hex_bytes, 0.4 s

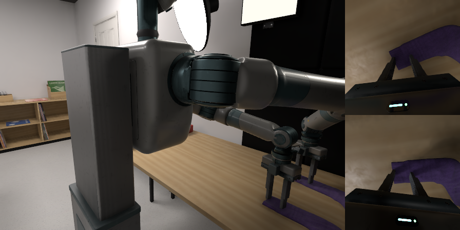R 624 492 834, 0 100 0, 39 0 -92, 50. L 403 491 666, 0 100 0, 45 0 -89, 50. Base. Camera 512, 0 22 97, 100 0 0

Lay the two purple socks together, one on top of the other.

80080982F8008008009B080480282C8008008009C3800800800
